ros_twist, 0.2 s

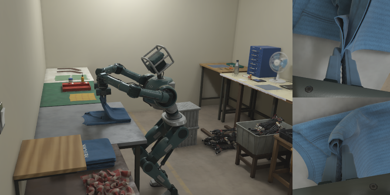R 499 -85 959, -4 0 -100, -100 4 4, 5. L 506 100 961, -4 1 -100, -100 4 4, 5. Base. Camera 793 2140 1639, -28 -91 -29, -96 29 2

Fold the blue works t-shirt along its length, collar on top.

right_twist: {linear: {x: 0.073, y: -0.004, z: -0.078}, angular: {x: 0.01, y: 0.02, z: 0.00}}
right_gripper: {position: 0.004}
left_twist: {linear: {x: 0.077, y: -0.007, z: -0.075}, angular: {x: 0.01, y: 0.01, z: 0.00}}
left_gripper: {position: 0.004}
cmd_vel: {linear: {x: 0.000, y: 0.000}, angular: {z: 0.00}}
